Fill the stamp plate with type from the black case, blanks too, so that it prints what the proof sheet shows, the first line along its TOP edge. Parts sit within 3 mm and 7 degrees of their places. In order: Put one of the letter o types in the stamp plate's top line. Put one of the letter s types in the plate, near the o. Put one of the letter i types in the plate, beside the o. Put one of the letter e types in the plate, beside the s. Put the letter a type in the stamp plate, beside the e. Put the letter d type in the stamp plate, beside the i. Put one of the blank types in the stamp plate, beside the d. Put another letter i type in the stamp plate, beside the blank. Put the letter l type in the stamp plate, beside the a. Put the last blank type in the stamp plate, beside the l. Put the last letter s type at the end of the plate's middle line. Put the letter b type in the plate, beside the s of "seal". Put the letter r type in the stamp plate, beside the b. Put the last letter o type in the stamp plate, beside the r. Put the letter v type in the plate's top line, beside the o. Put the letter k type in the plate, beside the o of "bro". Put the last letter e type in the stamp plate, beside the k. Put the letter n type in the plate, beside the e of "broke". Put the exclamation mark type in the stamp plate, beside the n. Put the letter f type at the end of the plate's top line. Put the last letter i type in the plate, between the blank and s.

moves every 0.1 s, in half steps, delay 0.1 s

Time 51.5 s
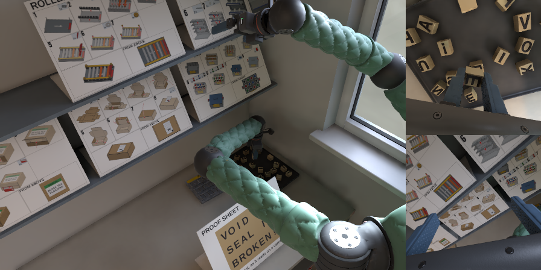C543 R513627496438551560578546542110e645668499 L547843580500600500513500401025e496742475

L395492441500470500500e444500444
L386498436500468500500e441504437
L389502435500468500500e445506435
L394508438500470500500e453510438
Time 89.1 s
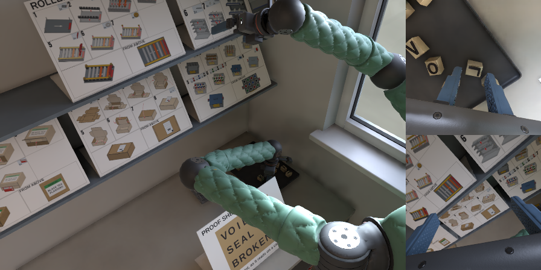C543 R513627496438551560578546542110e645668499 L564851545500600501475501403036e484743463

L508522496
L506528495
L502526497
L501520498
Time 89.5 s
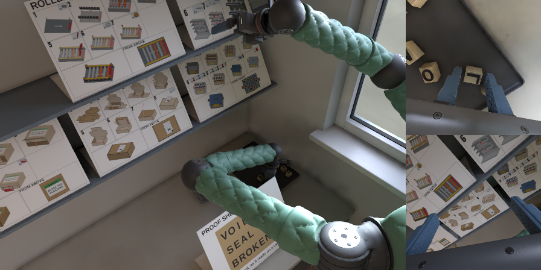C543 R513627496438551560578546542110e645668499 L565856545500600500475500403036e485745464

L503512500500500500464
L504504498
hold
hold
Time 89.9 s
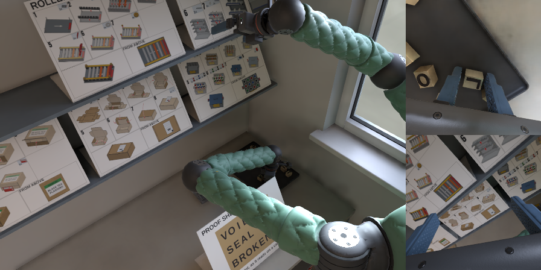C543 R513627496438551560578546542110e645668499 L565859545500600500475500403036e485747464

hold
hold
hold
hold
hold
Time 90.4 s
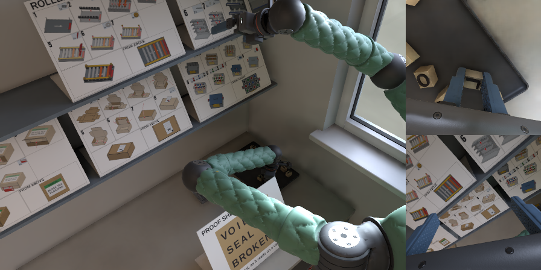C543 R513627496438551560578546542110e645668499 L565859545500600500475500403025e485747464

hold
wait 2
L502486497
L502474497e504494505
L501460498e503482507
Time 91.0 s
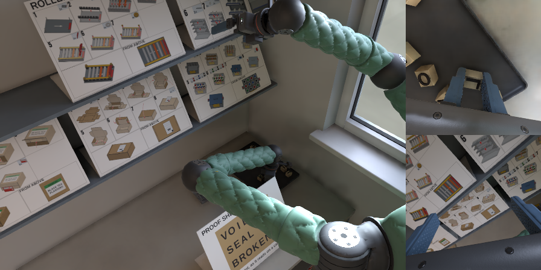C543 R513627496438551560578546542110e645668499 L565857545500600500475501403025e485747464

L498450499499498502500e497482500
L487444501499494502500e492482494
L471446499500490500500
L444456500500482500500
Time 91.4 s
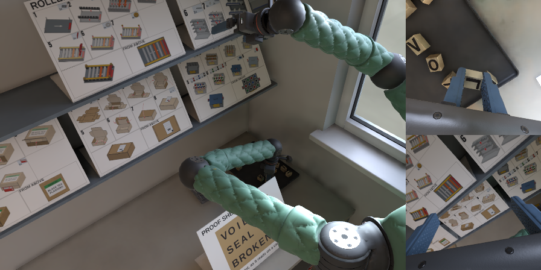C543 R513627496438551560578546542110e645668499 L563847545500600500478500403025e483742463

L418468502500474500500
L397482504500466500500e466498457
L384490505500460500500e470498459
L380496504500460500500e473502462
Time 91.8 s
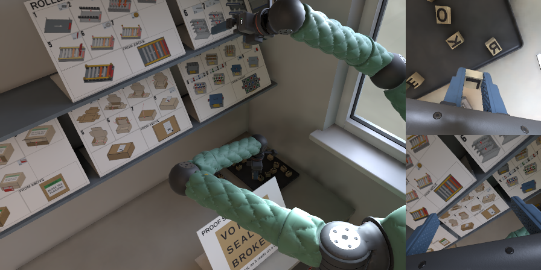C543 R513627495438551560578546542110e645668499 L544842546500600500499500400025e475738453

L377498505500460500500e474508460
L377500505500460500500e478506465
L380502504500460503500
L383506504500460503500
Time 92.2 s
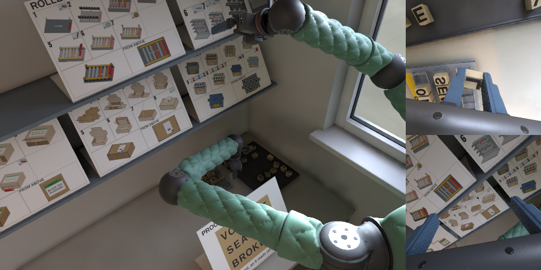C543 R513628496438551560578546542110e646668499 L517843548500600500528500404025e468737443

L392508505502464501500
L411514502500470500500e499514494
L431512501500478500500
L462508503500486503500
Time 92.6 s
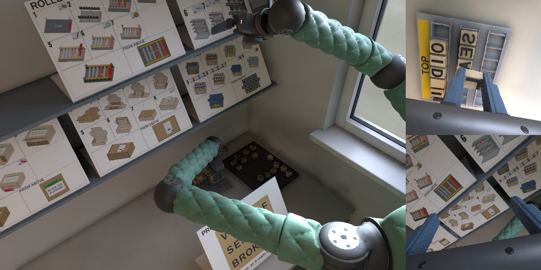C543 R513627495438551560578546542110e646668499 L495846549500600500551499414025e464739436

L483506500
L498500499502498501500
hold
L502496497500500500500
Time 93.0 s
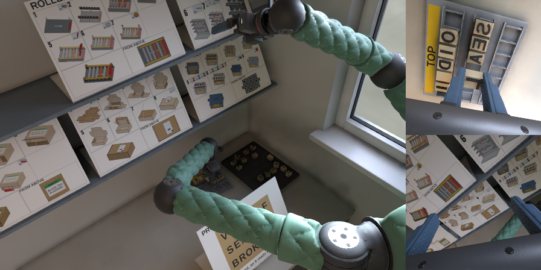C543 R513627496438551560578546542110e646668500 L491847549500600500555501417025e464739435

hold
L501498498
L501508498
L503518500
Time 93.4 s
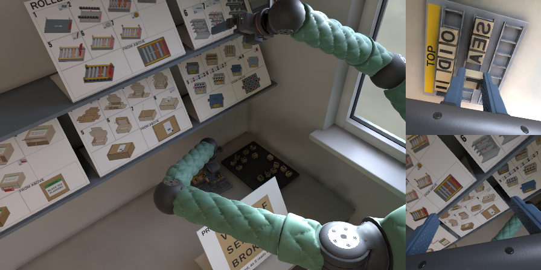C543 R513627495438551560578546542110e646668499 L491848549500600500555500417025e464740435

L503526500
L503526500
L504524498
L504516498
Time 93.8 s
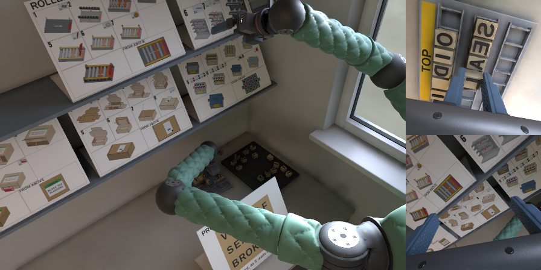C543 R513627496438551560578546542110e646668499 L491854549500600500555500417025e465742437

L502516497
L501518498500500500511
hold
hold
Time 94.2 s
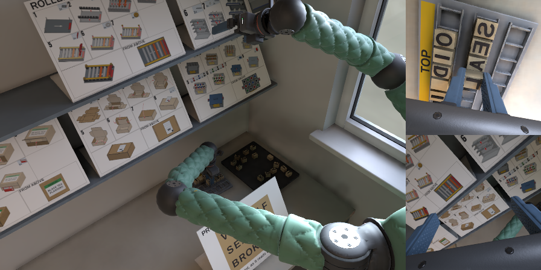C543 R513627495438551560578546542110e646668500 L491854549501600500555500417025e466743437

L504518498
L504504498
hold
hold
